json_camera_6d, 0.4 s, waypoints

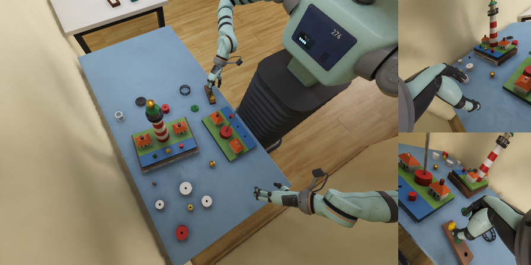R 78 -218 885, 12 56 82, -75 59 -29, 24, tips 13 14 105, 13 65 106, 5 36 62. L 229 187 605, -15 -4 99, 97 -21 14, 59, tips 13 -3 105, 18 -75 106, 4 -75 105. Base. Camera 819, 5 -39 -92
{"right": {"position": [0.078, -0.218, 0.885], "rotation": [0.647, 0.579, -0.496, -0.752, 0.591, -0.291], "gripper": 0.024, "thumb": [0.013, 0.014, 0.105], "index": [0.013, 0.065, 0.106], "middle": [0.005, 0.036, 0.062]}, "left": {"position": [0.229, 0.187, 0.605], "rotation": [-0.200, -0.977, -0.074, 0.969, -0.208, 0.136], "gripper": 0.059, "thumb": [0.013, -0.003, 0.105], "index": [0.018, -0.075, 0.106], "middle": [0.004, -0.075, 0.105]}, "base": [0.000, 0.000, 0.000]}

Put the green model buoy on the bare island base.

{"right": {"position": [0.052, -0.248, 0.918], "rotation": [0.555, 0.641, -0.531, -0.826, 0.503, -0.255], "gripper": 0.024, "thumb": [0.013, 0.013, 0.105], "index": [0.013, 0.065, 0.106], "middle": [0.005, 0.036, 0.061]}, "left": {"position": [0.229, 0.187, 0.605], "rotation": [-0.200, -0.977, -0.073, 0.969, -0.208, 0.136], "gripper": 0.059, "thumb": [0.013, -0.003, 0.105], "index": [0.018, -0.075, 0.106], "middle": [0.004, -0.075, 0.105]}, "base": [0.000, 0.000, -0.001]}
